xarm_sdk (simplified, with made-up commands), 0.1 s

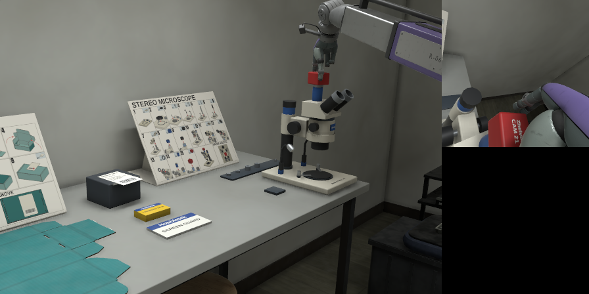R 657 -445 370, -1 0 -100, 47 -88 -1, 81, tips 15 -1 122, 24 95 122, 6 96 123, -9 31 78, -19 32 70. Base. Camera 62 1126 530, 51 -83 -24, -85 -53 3
arm.set_servo_cartesian([656.9, -445.1, 370.2, -179.6, 0.7, 28.0])
arm.set_gripper_position(742)
arm.move_thumb(14.8, -0.9, 122.2)
arm.move_index(23.7, 95.1, 121.6)
arm.move_middle(6.4, 95.6, 122.8)
arm.move_ring(-8.7, 31.1, 78.4)
arm.move_little(-18.5, 32.1, 70.2)
base.move(0.0, 0.0, 0.0)

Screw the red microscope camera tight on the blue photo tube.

arm.set_servo_cartesian([656.5, -446.2, 370.7, -180.2, -0.1, 53.2])
arm.set_gripper_position(692)
arm.move_thumb(14.8, 2.6, 122.2)
arm.move_index(23.7, 91.6, 122.6)
arm.move_middle(6.4, 91.6, 122.8)
arm.move_ring(-8.7, 31.0, 78.1)
arm.move_little(-18.2, 32.1, 70.5)
